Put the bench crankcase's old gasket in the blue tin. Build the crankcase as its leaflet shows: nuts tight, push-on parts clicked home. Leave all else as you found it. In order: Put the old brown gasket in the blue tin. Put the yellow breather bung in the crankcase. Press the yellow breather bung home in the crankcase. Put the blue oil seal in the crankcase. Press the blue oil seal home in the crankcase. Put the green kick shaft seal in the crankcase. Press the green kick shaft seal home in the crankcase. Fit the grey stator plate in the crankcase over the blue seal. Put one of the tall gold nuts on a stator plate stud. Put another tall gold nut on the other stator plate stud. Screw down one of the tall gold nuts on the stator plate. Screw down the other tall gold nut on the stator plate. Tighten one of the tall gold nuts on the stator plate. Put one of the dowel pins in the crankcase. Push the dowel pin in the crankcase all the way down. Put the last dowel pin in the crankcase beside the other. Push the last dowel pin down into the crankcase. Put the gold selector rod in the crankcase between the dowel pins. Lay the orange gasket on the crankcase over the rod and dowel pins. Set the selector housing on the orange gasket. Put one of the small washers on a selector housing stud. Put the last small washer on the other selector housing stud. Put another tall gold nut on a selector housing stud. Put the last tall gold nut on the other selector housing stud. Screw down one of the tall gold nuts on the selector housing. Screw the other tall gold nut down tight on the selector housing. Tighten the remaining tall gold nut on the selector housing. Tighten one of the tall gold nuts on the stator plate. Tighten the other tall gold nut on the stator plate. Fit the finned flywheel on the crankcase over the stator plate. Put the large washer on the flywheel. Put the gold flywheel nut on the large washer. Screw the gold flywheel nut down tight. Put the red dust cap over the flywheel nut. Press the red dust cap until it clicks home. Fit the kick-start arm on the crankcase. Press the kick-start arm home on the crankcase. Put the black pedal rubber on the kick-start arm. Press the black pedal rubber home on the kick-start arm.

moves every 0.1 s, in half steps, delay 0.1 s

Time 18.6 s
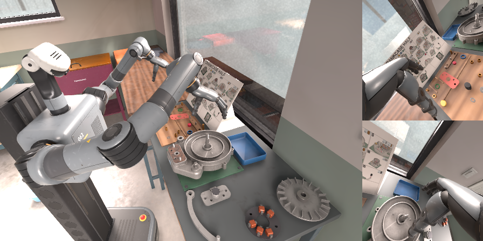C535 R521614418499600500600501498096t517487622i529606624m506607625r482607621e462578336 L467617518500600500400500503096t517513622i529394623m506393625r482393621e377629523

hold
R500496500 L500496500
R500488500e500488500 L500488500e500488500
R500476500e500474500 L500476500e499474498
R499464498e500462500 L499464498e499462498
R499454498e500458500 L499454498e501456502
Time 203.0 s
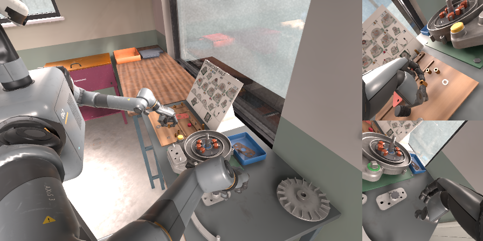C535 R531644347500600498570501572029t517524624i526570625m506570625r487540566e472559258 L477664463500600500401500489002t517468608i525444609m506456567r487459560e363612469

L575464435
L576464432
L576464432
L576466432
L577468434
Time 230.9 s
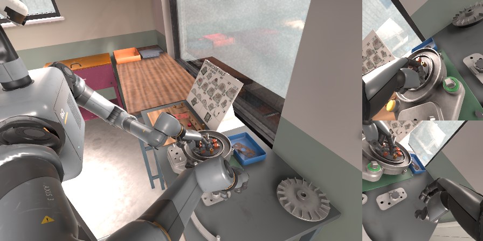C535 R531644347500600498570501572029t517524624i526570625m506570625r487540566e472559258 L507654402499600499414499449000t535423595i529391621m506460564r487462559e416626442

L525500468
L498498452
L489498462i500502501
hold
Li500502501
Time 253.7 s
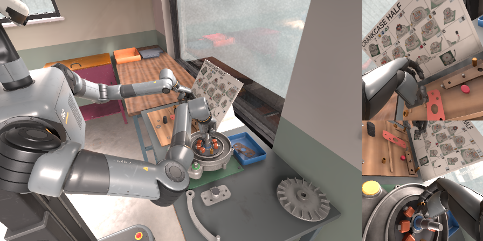C535 R519653426501598482541517590002t517538623i525560624m506554624r487540564e486602326 L499652501499600499414499449007t517471607i525437609m506456575r487460567e389611473

Rr500500497
hold
R500498500499502498500r500500497
R501498502499514498500t504528487i499484494m500489494
R501498502500528496500t504527487i499485494m500490494r500501497
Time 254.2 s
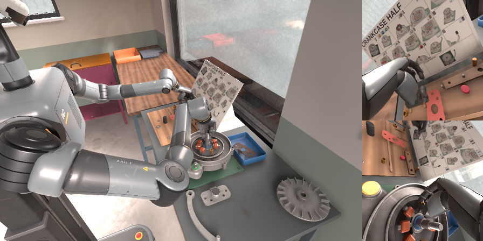C535 R519653426500598481545516588001t517538623i525559624m506553624r487540560e486603326 L499652501499600499414499449007t517471607i525437609m506456575r487460567e389611473

R500498500500536493500t504526488
R501498502500536493500t505530485i499484493m500488493r500501498
R501498502499536494500t506532483i499482492m500486492r500501498
R502498499498536492500t506534481
R503498501499536491500m500485491r500501499
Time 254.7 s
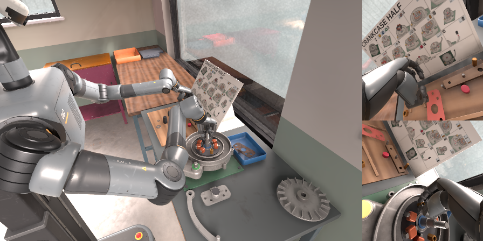C535 R518654426500598481572513568001t515538623i525558624m506554624r487542557e483606330 L499652501499600499414499449007t517471607i525437609m506456575r487460567e389611473

R503496501500536493500t507534482
R502496499500536493500
R502496499500536493500
R502496499499536494500
R502496499499536494500
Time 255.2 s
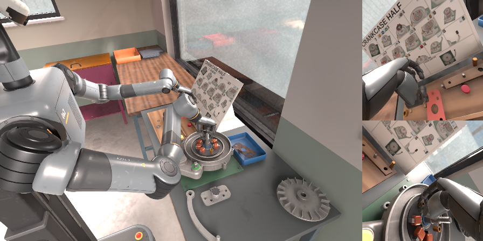C535 R518654427500598481591508540001t513538622i525558624m506555624r486542556e480608336 L499652501499600499414499449007t517471607i525437609m506456575r487460567e389611473

R502496499499526494500
R501496497500516496500t510534482m500483490
R501496497501514497500
R501496497499514498500
R501496497499512498500
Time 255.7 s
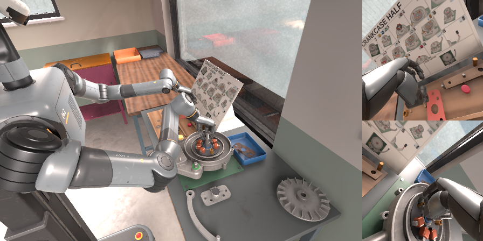C535 R519654427500598481597505523001t512538622i525558624m506555624r486542556e477608340 L499652501499600499414499449007t517471607i525437609m506456575r487460567e389611473

R501496497499514498500
R500496500500522496500
R501496502499530494500t511534482i498481492m500494497e492490529
R501498502499534494500
R501498502500534493500
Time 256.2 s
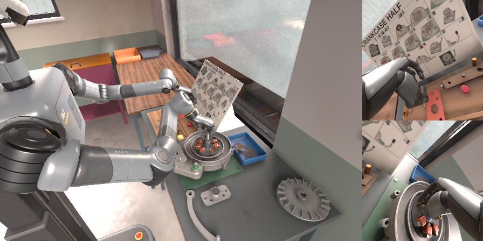C535 R518654427499598481600501499000t513540622i525559624m506547621r486542556e475607346 L499652501499600499414499450007t517471607i525437609m506456575r487460567e389611473

R503496501500536493500
R503496501499536494500e487478541
R503496501499536494500e494470539
R503496501499534494500t513533482i498480491m500496497
R503496501500522496500e494478525
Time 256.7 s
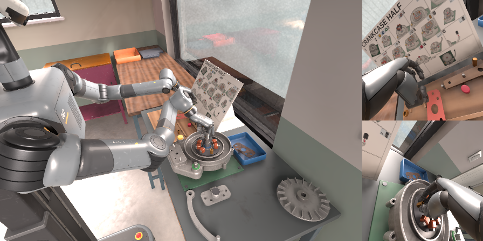C535 R518654427499598481594495467000t511540622i525559624m506547621r486542556e471602356 L499652501499600499414499449007t517471607i525437609m506456575r487460567e389611473

hold
hold
R500500500500500500500t515533482i498481492
hold
hold
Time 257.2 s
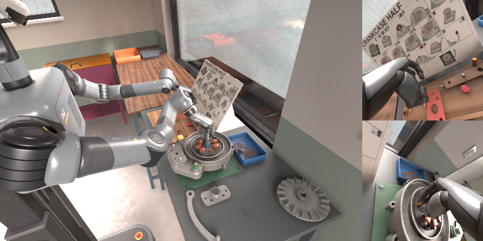C535 R518654427500598482593494464000t511541622i525559624m506548621r486542556e471601356 L499652501499600499414499449007t517471607i525437609m506456575r487460567e389611473

R502500499
Rt516533482m500496498
Rt514529485i499483493
R503496498t507513495i499493497m500498499
R504494500499502503500t500499500i500501500m500500499
R504492500t500499500m500501500e509484504
Rt500499500i500502500m500502500e513482502
R503492501t500500499i500502500m500503500
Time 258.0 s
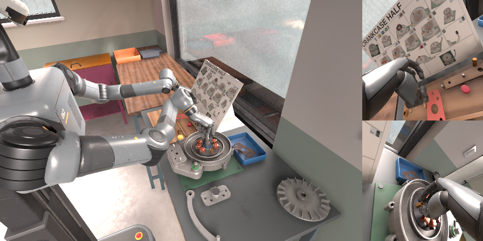C535 R519653427499598482593494463002t510537622i525562624m506549622r486542556e473599356 L499652501499600499414499449007t517471607i525437609m506456575r487460567e389611473

Rt501497499i500504500m500506500r500500501
R501496502t504492500i501506500m500514501r500500504e511488498
R501496502t507491501i500504500m500516502r500497506e513486499
R501494502t507492501i500501500m500510502r500498509e509488499
R500492500499498503500t503497501i500498500m500503502e508490498 L500498500
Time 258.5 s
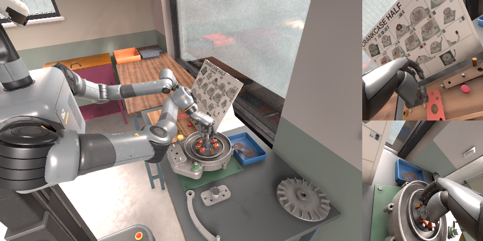C535 R519652427499598482593494464021t516528623i525567624m506565623r487540562e475596356 L499652501499600499414499449007t517471607i525437609m506456575r487460567e389611473

R500494500500476504500t501500501e527490472
R500498500501450509500i500499500
R501500497501436513500r500500501
R501500497501434513500
R499500498501434513500
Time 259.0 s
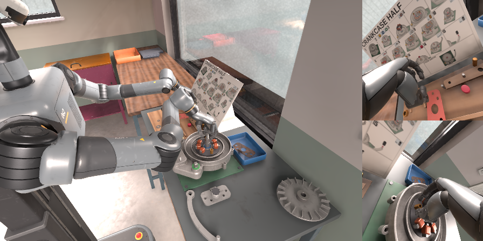C535 R519651427499598481600503507020t517528624i525565624m506565624r487540567e484596343 L499652501499600499414499450007t517471607i525437609m506456575r487460567e389611473

R498500501501434513500
R501500502501434513500
R502500499501436513500
R501504497501456509500
R500510496
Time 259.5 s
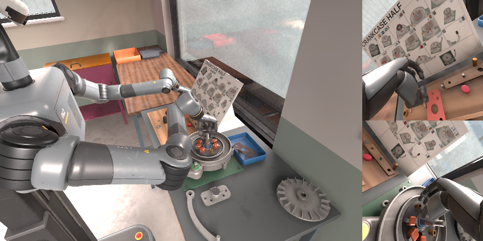C535 R519651427499598481579512560020t517528624i525565624m506565624r487540567e490594330 L499652501499600499414499449007t517471607i525437609m506456575r487460567e389611473

R498512497500496500500
R497510499
hold
hold
Rt499498500
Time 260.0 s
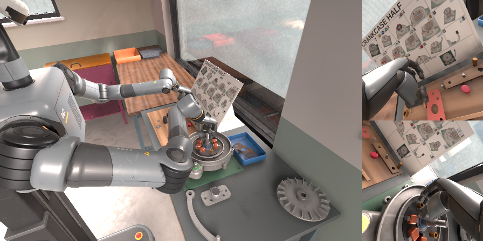C535 R519653427499598481578512561018t517530623i525565624m506565624r487540567e489595330 L499652501499600499414499449007t517471607i525437609m506456575r487460567e389611473

hold
Rt499499500i500499500m500499500
Rt499503500i500496500m500495500
hold
Ri500496500m500495500
Rt500503500i500496500m500495500
R500500500t500503500i500501500m500495500
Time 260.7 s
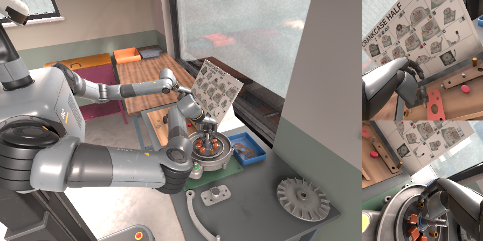C535 R519653426499598481578512561011t516533623i525562625m506559625r487540567e489595329 L499652501499600499414499449007t517471607i525437609m506456575r487460567e389611473

Ri500501500m500495500
Rt500498500m500495500
Rt501503499i500498499m500499499
Rt502517494i499490497m500493496r500500498
Rt504527489i499485495m500489493r500500497
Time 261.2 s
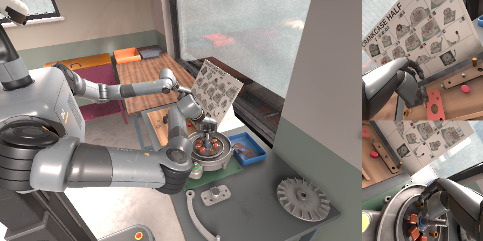C535 R519653426499598481578512561007t517534623i525562624m506554624r487540567e489595329 L499652501499600499414499449007t517471607i525437609m506456575r487460567e389611473

hold
Rt504527488i499486495m500490495r500500497
Rt504528487i499485494r500500497
Rt504531485i499484494m500489494
Rt505533483i499482493m500488493r500500497
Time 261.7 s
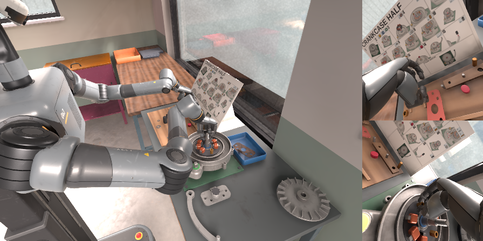C535 R519653426499598481578512561001t517537622i525559624m506551623r487540562e489595329 L499652501499600499414499449007t517471607i525437609m506456575r487460567e389611473

hold
R503498501499502498500r500500497
R503498501501510497500r500501497
R503500501500520496500
R503500501499524494500
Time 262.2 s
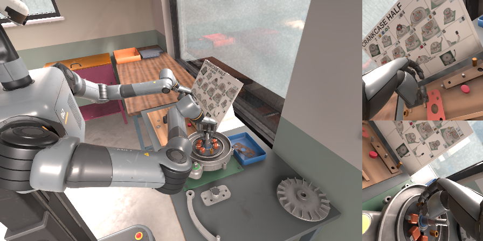C535 R519653426500598482581511557001t516537622i525559624m506551623r487541558e489596331 L499652501499600499414499449007t517471607i525437609m506456575r487460567e389611473

R503500501499526494500r500501499
R502500499500528496500
R502498499501528494500
R501500502500526496500e495498522
R501500502500526496500
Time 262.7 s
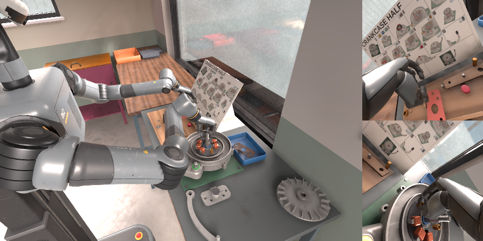C535 R519653426500598482593507536001t514538622i525559624m506551623r487542557e486597336 L499652501499600499414499449007t517471607i525437609m506456575r487460567e389611473

R501498502499526494500
R501498502499526494500
R501498502500526496500t509532483i498481491m500493495r500501500
R503498501500524496500m500497498
R503498501500524496500
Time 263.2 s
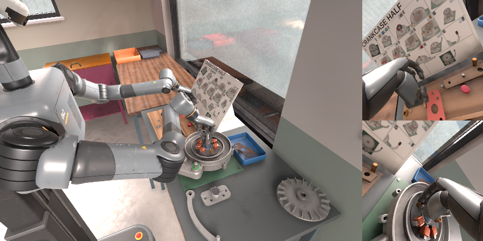C535 R518653426500598482599502512000t513539622i525559624m506545620r486542556e483598342 L499652501499600499414499449007t517471607i525437609m506456575r487460567e389611473

R504498502500526496500
R504498502500526496500
R503498501500526496500
R503498501500526496500t512531484
R504498500500526496500
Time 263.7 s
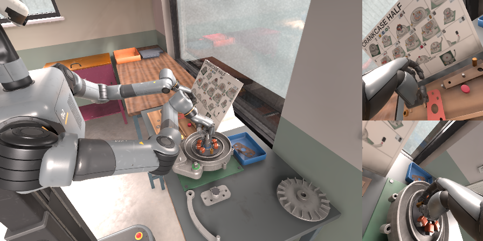C535 R518654427499598482599498488000t512540621i525559624m506546620r486543557e479599349 L499652501499600499414499449007t517471607i525437609m506456575r487460567e389611473

R504498500500526496500
R504498500499526494500t514530484m500493495
R504496500500518496500
hold
hold
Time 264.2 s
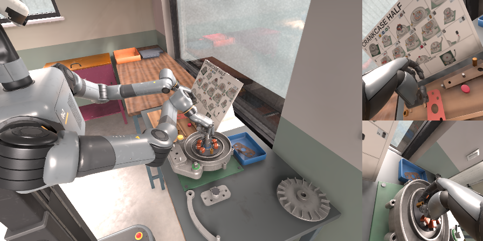C535 R518654427499598482595495469000t511540621i525559624m506545620r486543557e476598354 L499652501499600499414499449007t517471607i525437609m506456575r487460567e389611473

Rt510519492i499488496m500496497
R503494501t502503499i500498499m500499499
Rt500499500i500501500m500501500
R503494501t500499500i500501500m500502500
R503492501t500499500i500501500m500503500
R502492503t500499499i500502500m500503500
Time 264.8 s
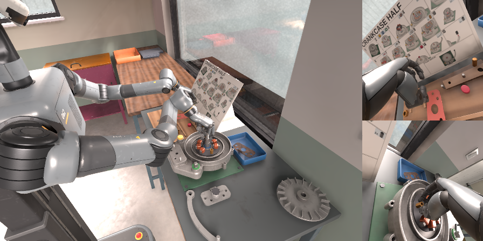C535 R519653426500598482595495468001t511537622i525561624m506547621r486543557e476598354 L499652501499600499414499450007t517471607i525437609m506456575r487460567e389611473

Rt502494500i501507500m500512502r500498502
R499494503t505493501m500517503r500498506
R500490500500496500500t507492502i500504501m500519504r500497507
R500486500499494503500t504496501i500500501m500509502r500499506
R500486500499496503500t502499501i500498500m500502501r500500505e509490495
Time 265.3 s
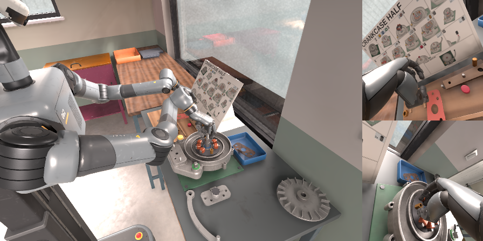C535 R519651427500598482595495470022t516529623i525568625m506566624r487540563e477597354 L499652501499600499414499449007t517471607i525437609m506456575r487460567e389611473

R498484501500498500500m500498500e508488498
R500488500
R500492500
hold
hold
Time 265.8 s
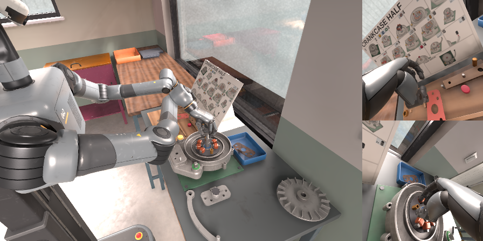C535 R519648427499598482596495471020t517528624i525565624m506565624r487540566e478596353 L499652501499600499414499449007t517471607i525437609m506456575r487460567e389611473

hold
R500486500
R500470500
R500452500500498500500e516480492
R499442498500494500500e524474485
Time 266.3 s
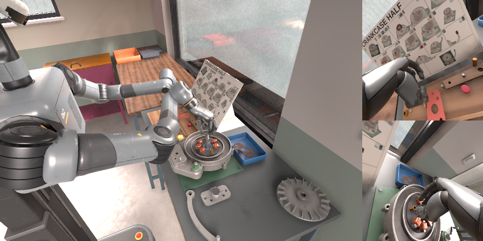C535 R519642427500598482596495472020t517528624i525565624m506565624r487540566e480593353 L499652501499600499414499449007t517471607i525437609m506456575r487460567e389611473

R501452490503486501500
R502470485504476500500
R502484480506468499500
R501488478508466498500
R501490478508466498500
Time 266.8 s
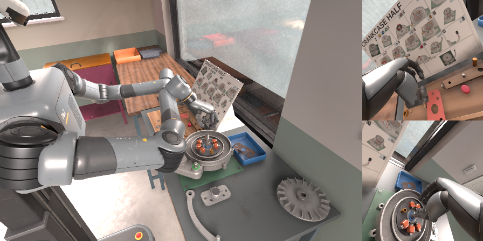C535 R519633423505599487600494495020t517528624i525565624m506565624r487540566e488593339 L499652501499600499414499449007t517471607i525437609m506456575r487460567e389611473

R502490480506464499500
R504494479504464500500
R504496479507466500500e516494434
R503498477508466502500
R503498477507464503500
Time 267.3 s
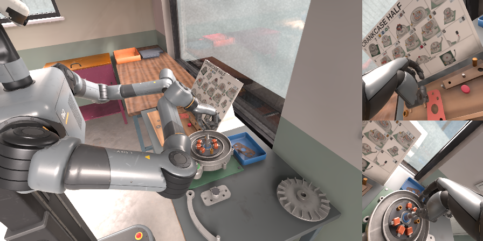C535 R520632418508600496596493528020t517528624i525565624m506565624r487540566e492592321 L499652501499600499414499449007t517471607i525437609m506456575r487460567e389611473

R504502479507464503500
R504502479507464503500
R505502478507464503500
R504500479508464505500
R504502479508466505500
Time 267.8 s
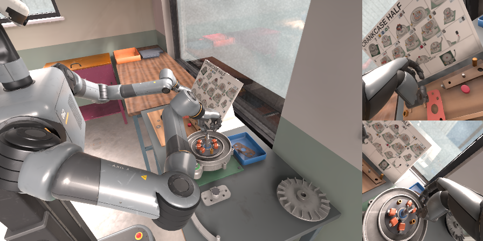C535 R521632412505600505580493559020t517528624i525565624m506565624r487540566e492592304 L499652501499600499414499449007t517471607i525437609m506456575r487460567e389611473

R505502478507466503500
R505502481507464503500
R505500481507464503500e497474457
R504502479505466504500
R504504479506466506500
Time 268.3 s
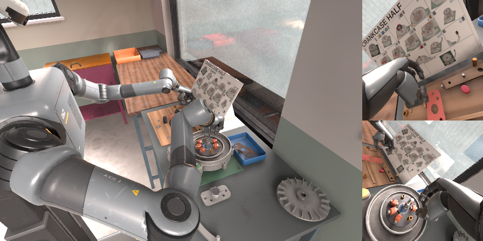C535 R522632407500599512557491582020t517528624i525565624m506565624r487540566e491586292 L499652501499600499414499449007t517471607i525437609m506456575r487460567e389611473

R506516482507470503500
R505532485506478501500
R502550492503488501500
R501556497501496502500
R498546501
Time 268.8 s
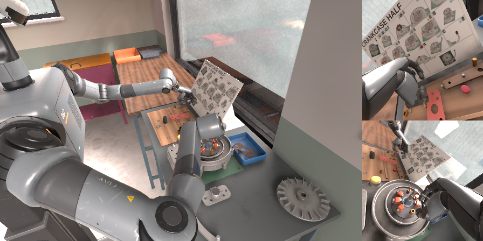C535 R523642404495599515542488590020t517528624i525565624m506565624r487540566e490587289 L499652501499600499414499449007t517471607i525437609m506456575r487460567e389611473

R500532500500500500500
R499520498
R499512498
R500506500
hold
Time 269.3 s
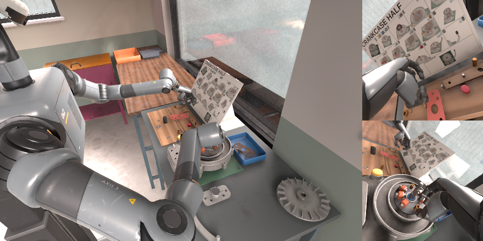C535 R523648404495599516542488590020t517528624i525565624m506565624r487540566e489590289 L499652501499600499414499449007t517471607i525437609m506456575r487460567e389611473

hold
hold
Re491522501
Re479548504
Re471560506
R497500499e468564513
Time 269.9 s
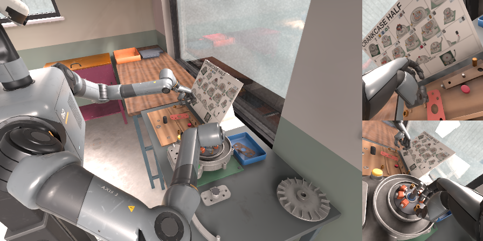C535 R523647404495599516542488590020t517528624i525565624m506565624r487540566e485599290 L499652501499600499414499449007t517471607i525437609m506456575r487460567e389611473

Re466564516
R500502500e464562522
Re470548521
hold
R499500498
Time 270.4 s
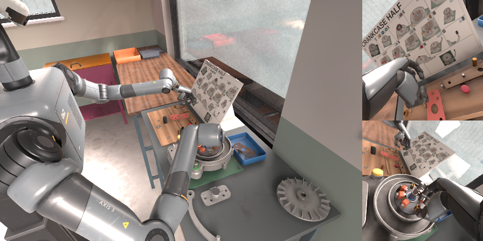C535 R523648404495599516542488590020t517528624i525565624m506565624r487540566e477612294 L499652501499600499414499449007t517471607i525437609m506456575r487460567e389611473

hold
hold
R500500500
R501506502498498501500
R502514503499498503500
R502520503
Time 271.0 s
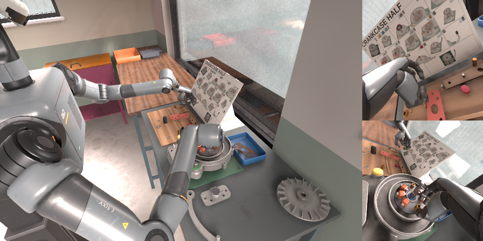C535 R523649404495599515541488590020t517529624i525565624m506565624r487540566e477612295 L499652501499600499414499449007t517471607i525437609m506456575r487460567e389611473

R500520500
R498516501
R498510501
hold
Rm500501501
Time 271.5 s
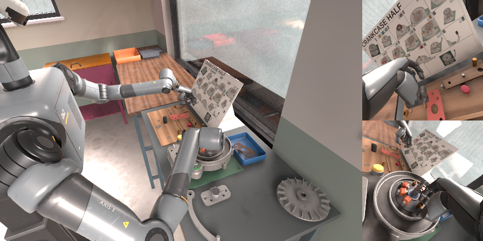C535 R523652405494599516541488590020t517528624i525565624m506565624r487540566e476613295 L499652501499600499414499449007t517471607i525437609m506456575r487460567e389611473

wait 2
Rt500505500i500496500m500496500
hold
Rt500505500i500496500m500495500
R500506500t500505500i500496500m500496500
Rt500505500i500496500m500496500
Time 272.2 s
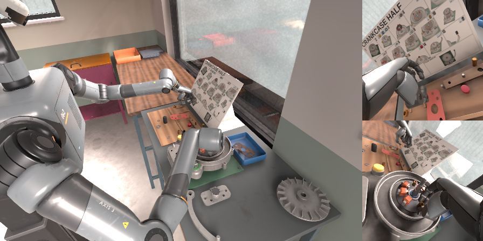C535 R523653405494599516541488590011t517533624i525562624m506560624r487540566e476613295 L499652501499600499414499449007t517471607i525437609m506456575r487460567e389611473

Rt500505500i500501500m500496500
Rt500499500m500496501
Rt500499499m500495500
Rm500494500
Rt501516495i499493498m500494496r500500499
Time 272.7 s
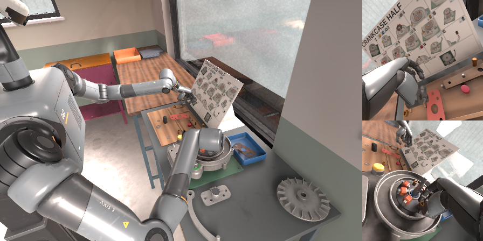C535 R523653405494599515541488590007t517534624i525562625m506555625r487540566e476613295 L499652501499600499414499449007t517471607i525437609m506456575r487460567e389611473

Rt503527490i499487496m500490494r500500497
Rt502521493i499491497m500494495
Rt503521492i499490497r500500497
Rt503523490i499487495m500494496r500500497
Rt504527488i499485494m500493496
Rt505530485i499483493m500492495r500500497
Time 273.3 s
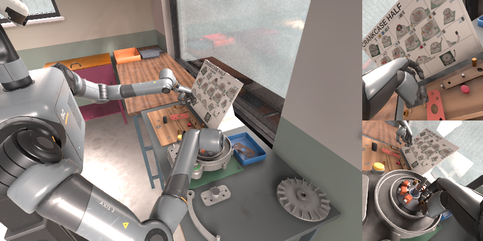C535 R523653404494599515541489590000t517539623i525561624m506550622r487541562e476613295 L499652501499600499414499450007t517471607i525437609m506456575r487460567e389611473

Rt505533483i498481492m500493496r500500497
R502496503500508500500t506534482i498480492
R502496503499522503500m500495498r500501497
R502496503499532506500i498479491
R503496505499536506500
